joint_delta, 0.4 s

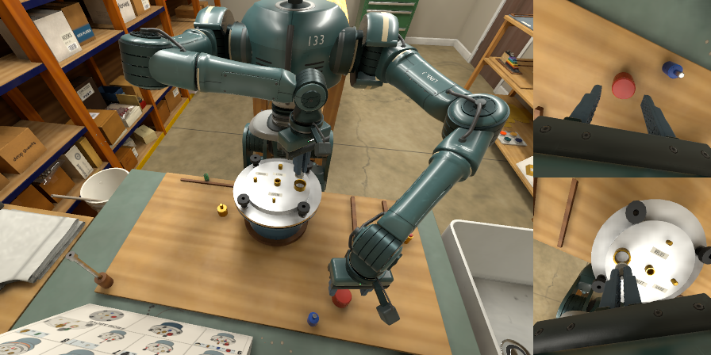R joints 105 6 -97 104 -77 80 58, 332 59 235, -1 1 -100, 63 -77 -1, 6. L joints 89 29 -112 71 -83 68 -130, 554 197 83, 0 0 -100, 17 -99 0, 61. Torso joints 486. Base. Camera 774 51 676, -67 -12 -74, -16 99 -1

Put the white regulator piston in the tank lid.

R497498498497497498498494 L497497500496499498514489
